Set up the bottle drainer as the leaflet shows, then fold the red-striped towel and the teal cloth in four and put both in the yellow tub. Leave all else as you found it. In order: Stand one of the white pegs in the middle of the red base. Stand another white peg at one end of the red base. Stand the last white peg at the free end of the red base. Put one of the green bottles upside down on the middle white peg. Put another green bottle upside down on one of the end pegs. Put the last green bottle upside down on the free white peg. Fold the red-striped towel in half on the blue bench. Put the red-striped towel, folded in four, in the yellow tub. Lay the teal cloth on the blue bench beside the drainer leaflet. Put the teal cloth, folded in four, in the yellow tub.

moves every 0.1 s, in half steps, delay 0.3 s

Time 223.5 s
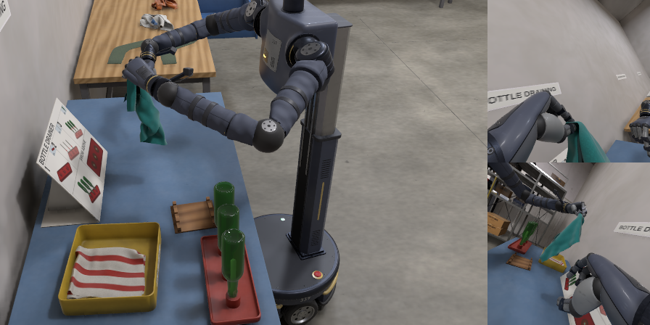C536 R409730682510581442490443419025t515519625i515575625m507544574r490540566l479539559e467696774 L411678614456554572557579476000t514460625i516447626m506455563r490457556l478458551e515687540

hold
hold
hold
hold
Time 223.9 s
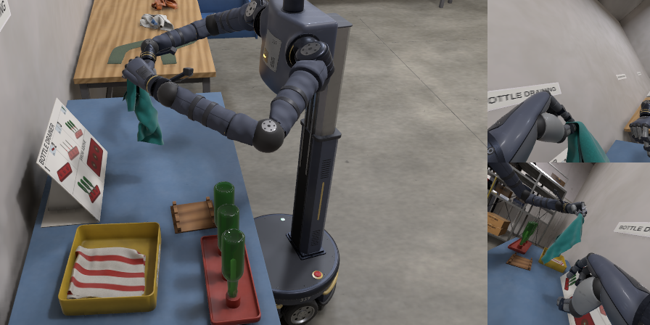C536 R409730682510581442490443419025t515519625i515575625m507544574r490540566l479539559e467696774 L411678614456554572557579476000t514460625i516447626m506455563r490457556l478458551e515687540

hold
hold
hold
hold
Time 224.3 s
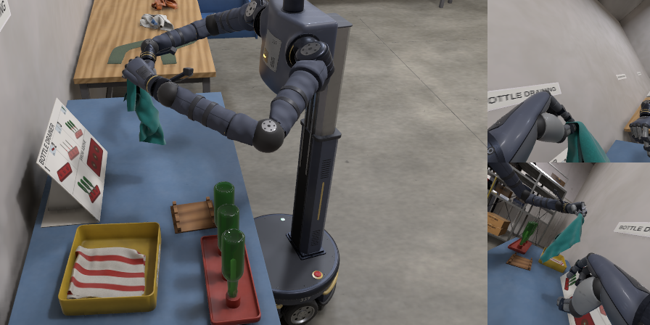C536 R409730682510581442490443419025t515519625i515575625m507544574r490540566l479539559e467696774 L411678614456554572557579476000t514460625i516447626m506455563r490457556l478458551e515687540

hold
hold
hold
hold
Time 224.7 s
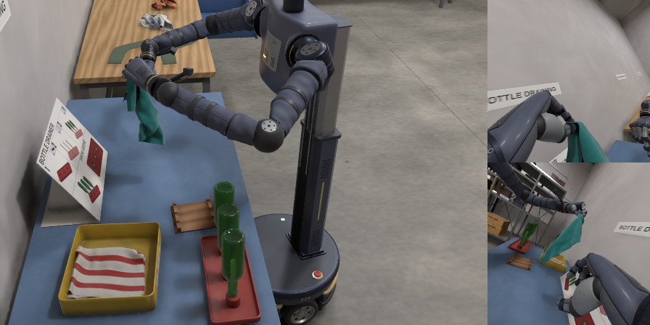C536 R409730682510581442490443419025t515519625i515575625m506544574r490540566l479539559e467696774 L411678614456554572557579476000t514460625i516447626m506455563r490457556l478458551e515687540

R501506490497502490500
R502512480493506479500
R504520467490512465500
R505526457486516455500
R504528451484516450500e502550466
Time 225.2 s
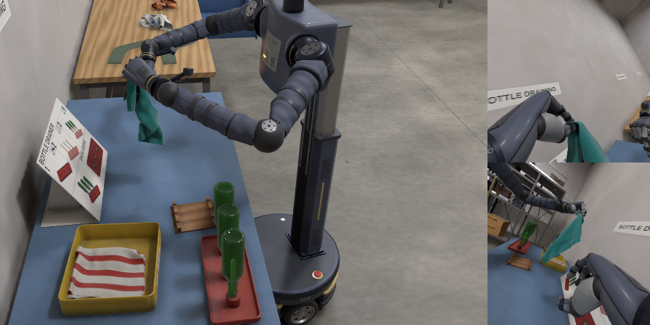C536 R409730681512580441487442419025t515519625i515575625m507544574r490540566l479539559e467696773 L411678614456554572557579476000t514460625i516447626m506455563r490457556l478458551e515687540

R504528451483516448500e509562459
R506530451483516448500e517564458
R508530453484518450500e519558461
R508530453486518449500e521554461
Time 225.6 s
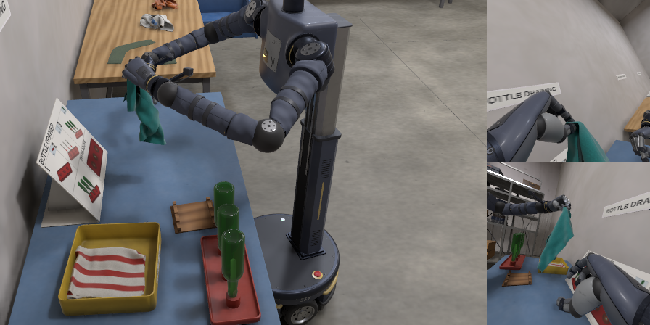C536 R411735672530567432461443427025t515519625i515575625m507544574r490540566l479539559e466704767 L411678614456554572557579476000t514460625i516447626m506455563r490457556l478458551e515687540

R508530451485518447500e523550459
R508532451483516448500e525548459
R510532450484516450500e527548458
R510530450486518449500e529544460
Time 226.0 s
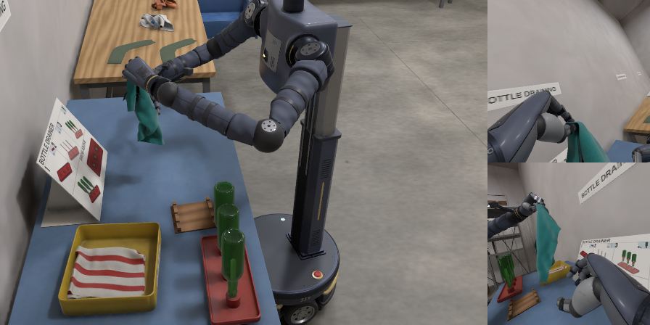C536 R413740661543543421432458440025t515519625i515575625m507544574r490540566l479539559e471717758 L411678614456554572557579476000t514460625i516447626m506455563r490457556l478458551e515687540

R510528454486516451500e531538460
R510522465487512461500e526530469
R505516475491510475500
R502508486496506486500 L500500500
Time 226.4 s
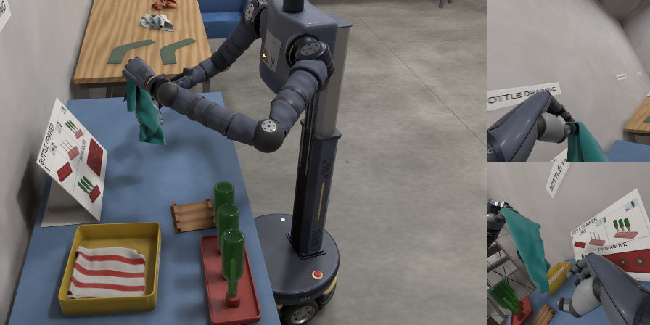C536 R415746650544515411413483454025t515519625i515575625m507544574r490540566l479539559e476728749 L411678614456554572557579476000t514460625i516447626m506455563r490457556l478458551e515687540

hold
hold
hold
hold
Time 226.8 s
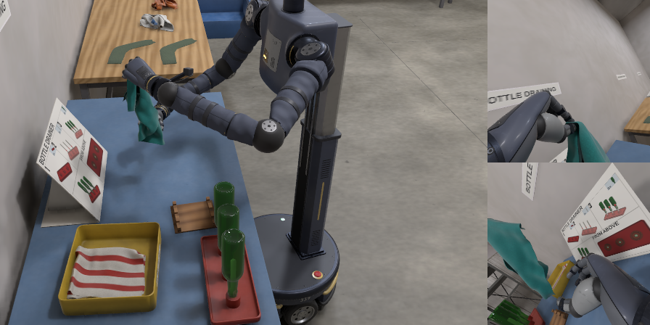C536 R416749644539500408408500461025t515519625i515575625m507544574r490540566l479539559e481732744 L411678614456554572557579476000t514460625i516447626m506455563r490457556l478458551e515687540

R500500500
R501500494500496500500t500504500i500496500
R505498477498486498500t500507499i500495499r500500499
R509498461496476499500t500502500i500499500r500501500
R512498448494472497500t500504499i500497499
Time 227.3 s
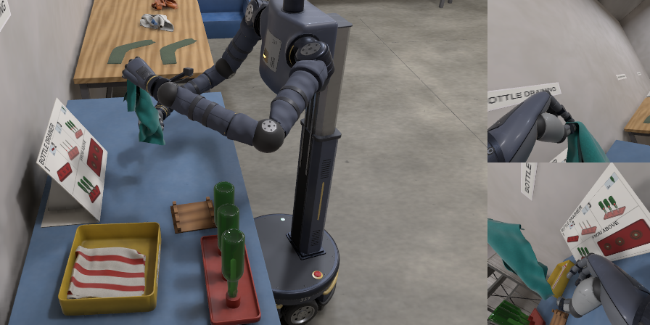C536 R416749644539500408408500461025t515519625i515575625m507544574r490540566l479539559e480732744 L411678614456554572557579476000t514460625i516447626m506455563r490457556l478458551e515688540

R515496446496474497500t500510498i501490498m500500498r500501498l500500498
R520496451498482498500t499500500i499500500m499500500r500499500l500500501
R523496461500490500500i499502501m500500501r500499501l500500501
R526498467t500494501
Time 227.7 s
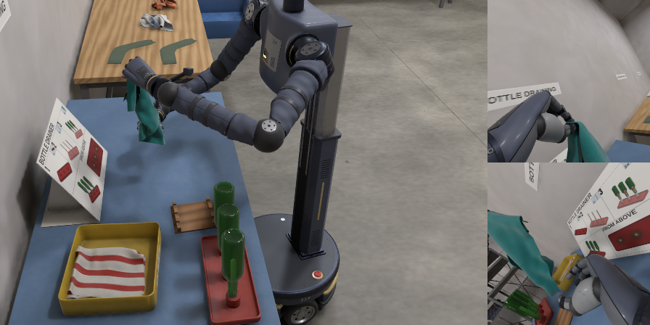C536 R418749636553496415415500447019t515524624i515571625m507544574r490541566l479539559e474732736 L411678614456554572557579476000t514460625i516447626m506455563r490457556l478458551e515687540

R521496473e503502494
R512500484e500500498
hold
hold
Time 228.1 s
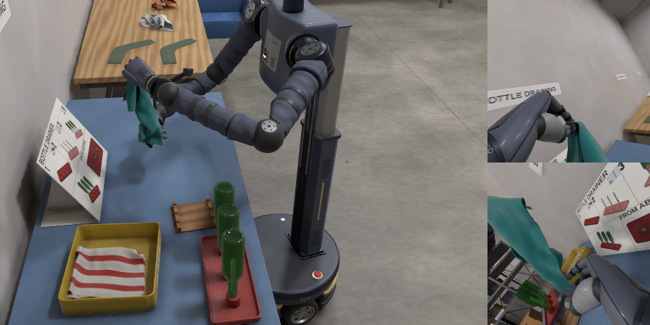C536 R424748627560495420420500440017t515524624i515570625m506544574r490540566l478539560e472732729 L411678614456554572557579476000t514460625i516447626m506455563r490457556l478458551e515687540

Rt500505500i500495500
hold
Rt500505500i500495500
Rt500504500i501495500
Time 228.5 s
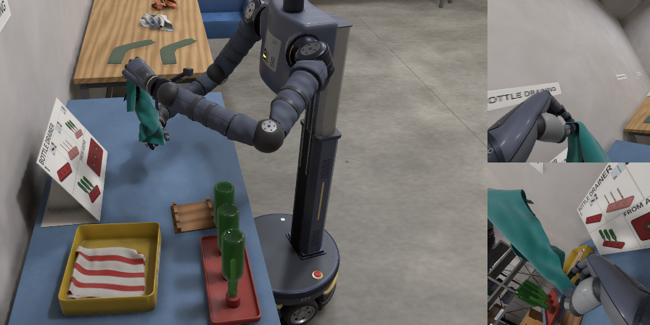C536 R425748625560495420420500440018t515524624i515570625m507544574r490540566l478539560e472732729 L411678614456554572557579477000t514460625i516447626m506455563r490457556l478458551e515688540

Rt500504500i501495500
Ri501495500
Rt500504500i500495500
Rt500504500i500495500
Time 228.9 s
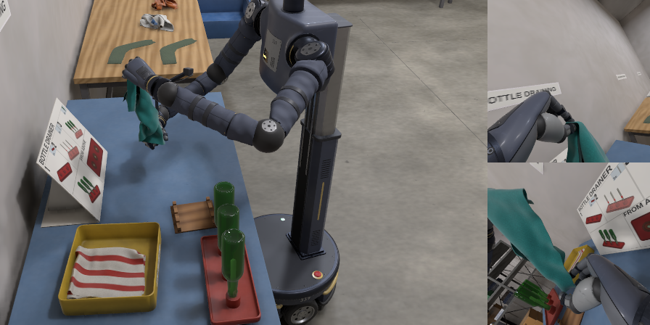C536 R425748625560495420420500440010t515529624i515564625m507544574r490540566l478539560e472732729 L411678614456554572557579476000t514460625i516447626m506455563r490457556l478458551e515687540

Rt499504500i500495500
Rt500504500i501495500
Rt500504500i501495500
Rt500504500i501495499
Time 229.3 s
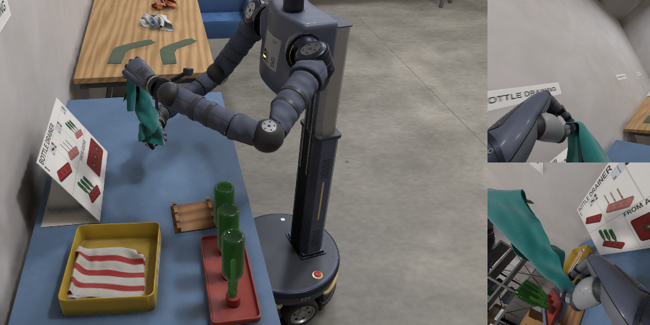C536 R425748625560495420420500440002t515534624i516558626m507544574r490540566l478539560e472732729 L411678614456554572557579476000t514460625i516447626m506455563r490457556l478458551e515687540

Rt500504500i501495499
Rt500505500i501494499
Rt500506500
Rt500508499
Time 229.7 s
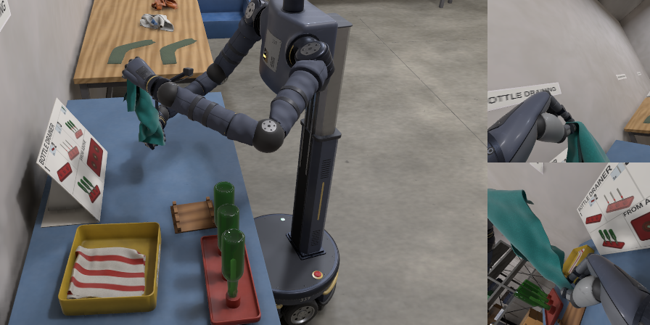C536 R425748625560495420420500440000t515537625i517553626m507544574r490540566l478539560e472732729 L411678614456554572557579476000t514460625i516447626m506455563r490457556l478458551e515687540

Rt501511496i501491497m500500499r500500499l501500499
Rt502521492i503481492m500500497r500500497l501500497
Rt503530487i505472487
Rt504532486i506472486m500500497r500500497l501500497
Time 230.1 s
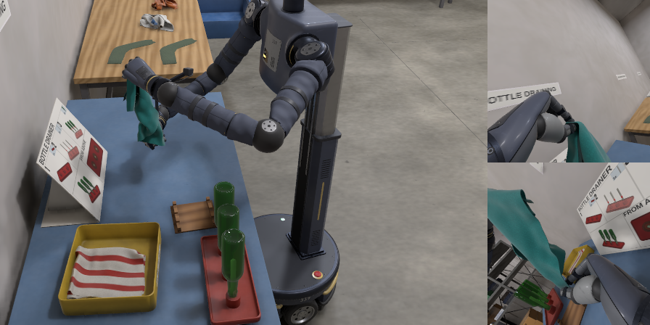C536 R425748625560495420420500440000t515537626i517553626m507544574r490540566l478539560e472732729 L411678614456554572557579476000t514460625i516447626m506455563r490457556l478458551e515687540

Rm500500497r500500497l501500497
Rm500500497r500500497
Rm500500497r500500497l500500498
Rm500500497r500500497l500500498
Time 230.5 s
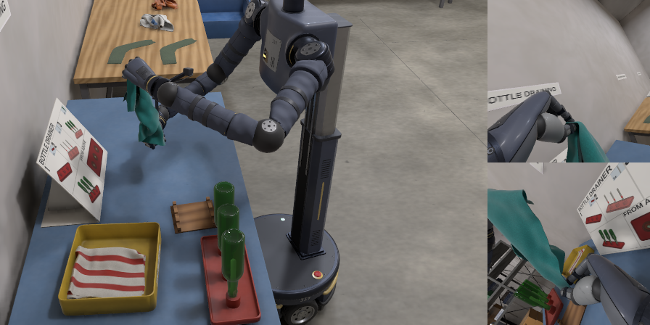C536 R425748625560495420420500440000t514537626i517552626m507544571r490540563l479539557e472732729 L411678614456554572557579476000t514460625i516447626m506455563r490457556l478458551e515687540

Rm500500497l500500498
Rm500500497r500501498l500501498
Rm500500497
Rr499501499
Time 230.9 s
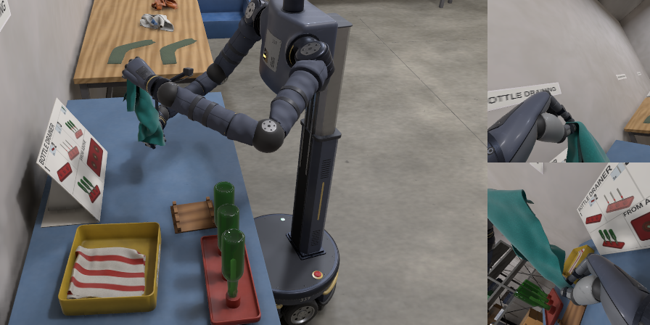C536 R425748625560495420420500440000t514537626i517552626m507544568r491539560l479539554e472732729 L411678614456554572557579476000t514460625i516447626m506455563r490457556l478458551e515687540

Rm500501498r499501499l500501499
hold
Rr500501499l500501499
Rr500501499
